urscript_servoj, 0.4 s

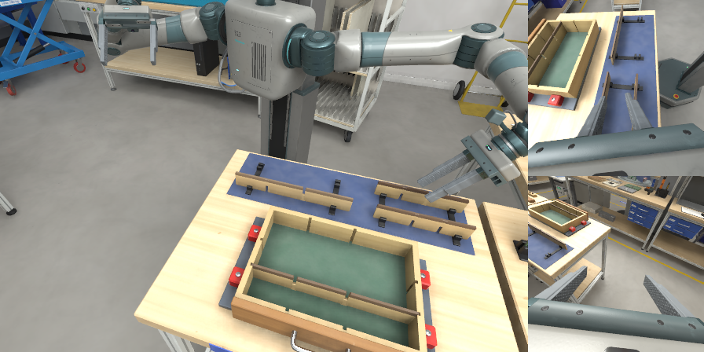R joints 69 50 -26 142 -94 89 35, 490 -152 1150, 54 58 -61, 75 -67 2, 128. L joints 76 125 -84 91 -42 82 -91, 224 694 984, 41 -50 -77, -78 -62 -1, 42. Torso joints 644. Base. Camera 880 716 1495, -56 -47 -68, -66 75 2
servoj([1.2060, 0.8641, -0.4535, 2.4789, -1.6424, 1.5472, 0.6036]) # right
rq_move(0) # right
servoj([1.3187, 2.1857, -1.4743, 1.5968, -0.7246, 1.4239, -1.5838]) # left
rq_move(171) # left
set_torso([0.644])
set_base([0.000, 0.000, 0.0000])

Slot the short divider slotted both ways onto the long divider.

servoj([1.3320, 2.1650, -1.5158, 1.5258, -0.7534, 1.6150, -1.8419]) # left
set_base([0.000, 0.000, 0.0002])
